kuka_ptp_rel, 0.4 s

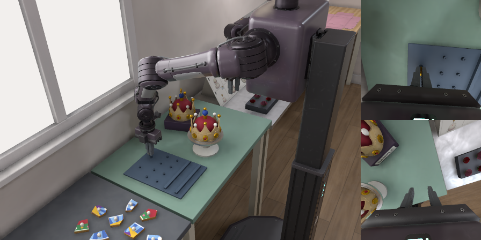R joints 98 64 -124 123 -65 -12 -19, 351 -263 181, 0 0 -100, -26 -97 0, 36. L joints 79 22 -127 66 -48 6 -129, 524 190 39, 0 0 -100, -100 -2 0, 3. Torso joints 858. Base. Camera -296 1084 966, 49 -68 -54, -83 -56 -5

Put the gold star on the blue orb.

R: PTP_REL {A1 0.01, A2 0.10, A3 -0.02, A4 0.06, A5 0.02, A6 -0.05, A7 -0.05}
L: PTP_REL {A1 8.22, A2 3.94, A3 0.83, A4 14.08, A5 -4.39, A6 -2.36, A7 -0.76}
L: GRIP(5.2)
